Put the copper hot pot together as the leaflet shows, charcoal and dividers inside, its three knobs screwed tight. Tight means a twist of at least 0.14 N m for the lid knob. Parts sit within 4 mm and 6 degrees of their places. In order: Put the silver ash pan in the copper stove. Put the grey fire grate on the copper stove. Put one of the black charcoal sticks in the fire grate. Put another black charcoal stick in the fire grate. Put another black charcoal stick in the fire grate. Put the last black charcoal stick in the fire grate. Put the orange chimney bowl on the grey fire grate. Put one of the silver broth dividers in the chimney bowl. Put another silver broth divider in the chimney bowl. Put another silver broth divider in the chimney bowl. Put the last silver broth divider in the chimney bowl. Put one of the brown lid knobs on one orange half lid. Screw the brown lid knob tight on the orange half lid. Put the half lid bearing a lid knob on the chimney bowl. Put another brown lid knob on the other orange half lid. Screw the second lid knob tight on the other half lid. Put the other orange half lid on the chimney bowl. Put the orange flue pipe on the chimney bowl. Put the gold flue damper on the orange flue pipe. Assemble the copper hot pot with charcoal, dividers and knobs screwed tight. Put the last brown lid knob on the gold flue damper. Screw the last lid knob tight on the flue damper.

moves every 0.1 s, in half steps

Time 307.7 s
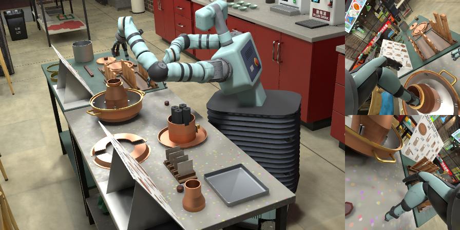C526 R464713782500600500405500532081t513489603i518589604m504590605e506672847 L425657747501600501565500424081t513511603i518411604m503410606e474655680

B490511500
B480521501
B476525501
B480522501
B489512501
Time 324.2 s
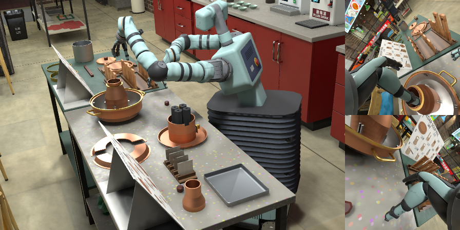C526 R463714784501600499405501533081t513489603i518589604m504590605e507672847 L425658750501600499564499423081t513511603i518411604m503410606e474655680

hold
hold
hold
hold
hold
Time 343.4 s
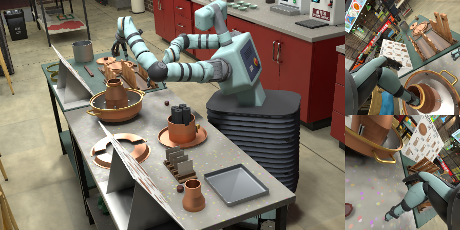C526 R463713782500600500405500532081t513489603i518589604m504590605e505672847 L424657747501600501565500424081t513511603i518411604m503410606e473655680

hold
hold
hold
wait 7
B498502500
B491510499
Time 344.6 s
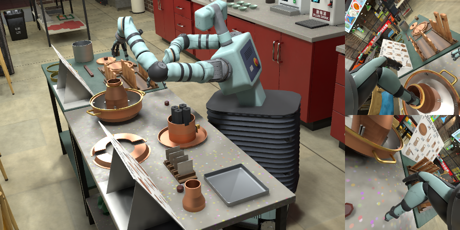C526 R463713782500600500405500532081t513489603i518589604m504590605e506672847 L425657747501600500565500424081t513511603i518411604m503410606e474655679

B481520499
B476526499
B478523499
B487514499
hold
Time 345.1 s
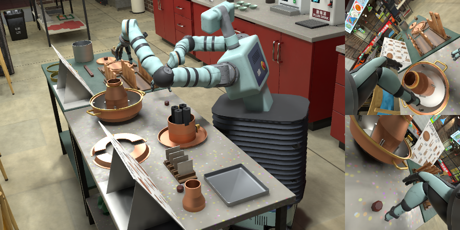C526 R469713767500600501405500532081t513489603i518589604m504590605e511672833 L431657731500600501564501424081t513511603i518411604m503410606e478655666

hold
hold
hold
hold
hold
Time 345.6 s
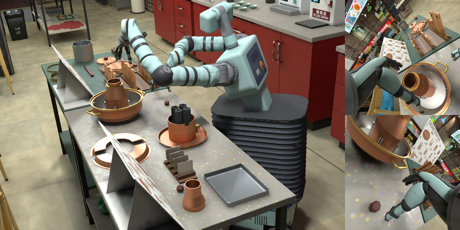C526 R469713768500600500405500532081t513489603i518589604m504590605e511671833 L430657733500600501564500423081t513511603i518411604m503410606e479655666

hold
hold
hold
hold
hold
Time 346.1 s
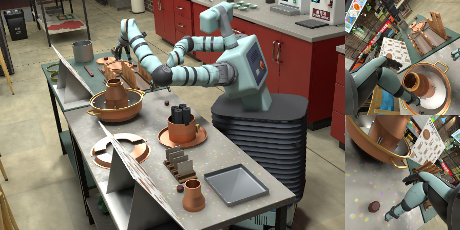C526 R469713769500600500405500532081t513489603i518589604m504590605e511672833 L430657734501600501564500423081t513511603i518411604m503410606e478655666

hold
B501499500
B508491500
B518481499
B523475499
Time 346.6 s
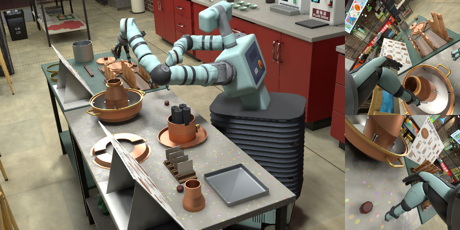C526 R466713775500600500405500533081t513489603i518589604m504590605e509672839 L427657740500600501564500423081t513511603i518411604m503410606e476655672

B521476499
B514485499
hold
hold
hold
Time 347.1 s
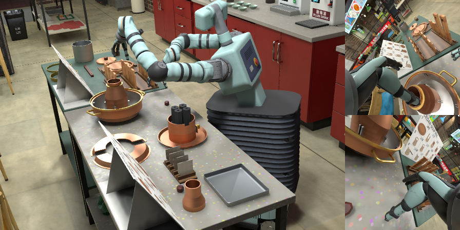C526 R464713782500600500405500533081t513489603i518589604m504590605e506671847 L425657747500600501564501423081t513511603i518411604m503410606e473655680

hold
hold
hold
hold
hold
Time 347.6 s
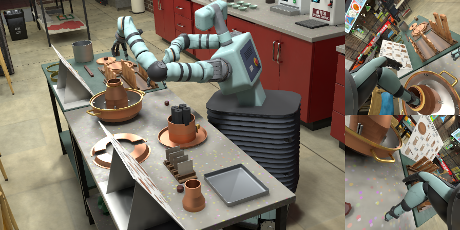C526 R464713783500600500406500533081t513489603i518589604m504590605e506672847 L425657748501600501564500423081t513511603i518411604m503410606e473655680

hold
hold
hold
hold
hold
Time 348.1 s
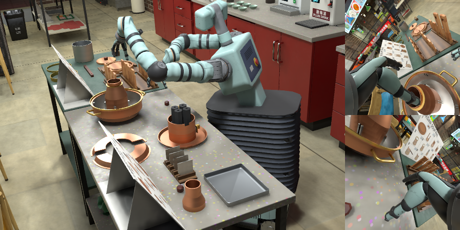C526 R464713783500600500406500533081t513489603i518589604m504590605e506672847 L425657748501600501564500423081t513511603i518411604m503410606e473655680

hold
hold
hold
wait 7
B496503500
B486511501
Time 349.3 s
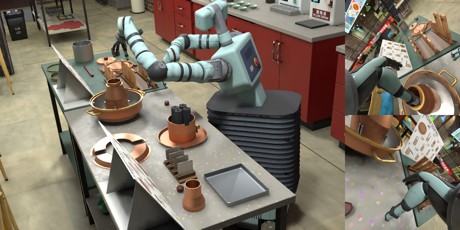C526 R464714782500600499406501533081t513489603i518589604m504590605e507672847 L425658748501600500564500423081t513511603i518411604m503410606e473655679

B477520501
B474523501
B479518501
B490508501
hold
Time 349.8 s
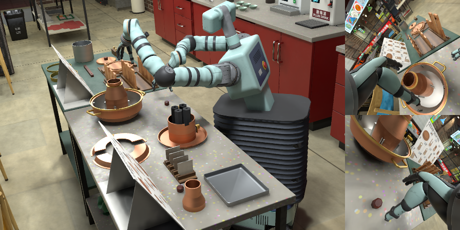C526 R471713768500600501405500532081t513489603i518589604m504590605e513672834 L432657733500600501564501424081t513511603i518411604m503410606e480655667

hold
hold
hold
hold
hold
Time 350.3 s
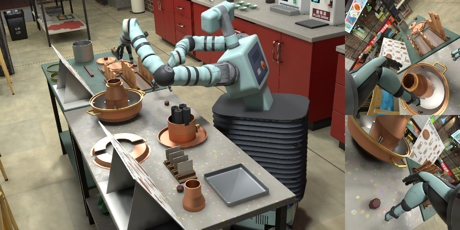C526 R470713769500600500405500532081t513489603i518589604m504590605e512671834 L432657734500600501564500423081t513511603i518411604m503410606e480655667

hold
hold
hold
hold
hold
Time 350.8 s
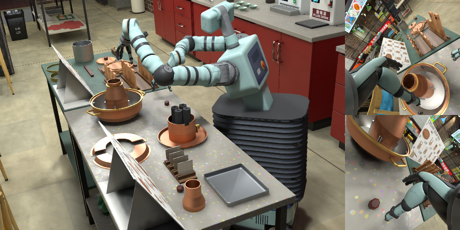C526 R470713769500600500405500532081t513489603i518589604m504590605e512671834 L431657735500600501564500423081t513511603i518411604m503410606e480655667

hold
B503497500
B511489501
B520480502
B524476502
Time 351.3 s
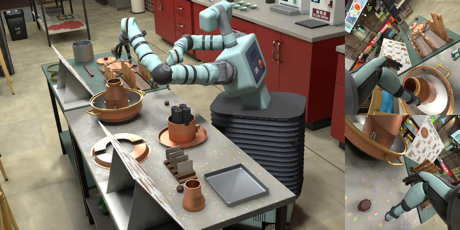C526 R467713777500600500405500532081t513489603i518589604m504590605e510672841 L428657742500600501565500424081t513511603i518411604m503410606e477655673

B520480501
B510489500
hold
hold
hold
